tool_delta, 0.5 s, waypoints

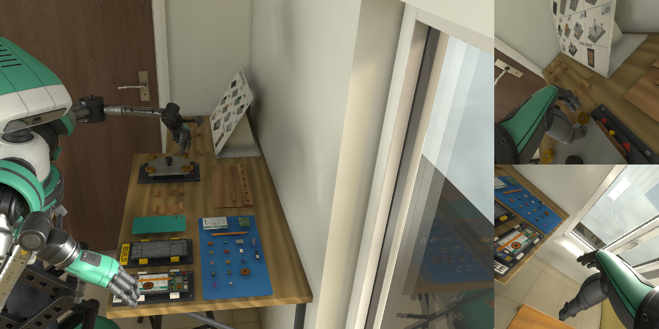R -283 732 724, 0 100 0, 99 0 13, 96, tips 15 -12 123, 21 106 124, 4 106 125, -13 107 122, -28 104 102. L -226 834 1619, 1 100 0, -12 0 -99, 35, tips 15 -22 124, 23 -72 125, 6 -72 125, -10 -40 66, -21 -39 59. Base. Camera 1761, 1 48 88, 100 -3 0

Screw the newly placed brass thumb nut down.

R500500500 L499500517500500500501t500500500i500500500m500500500r500500501l500500500 B500500500
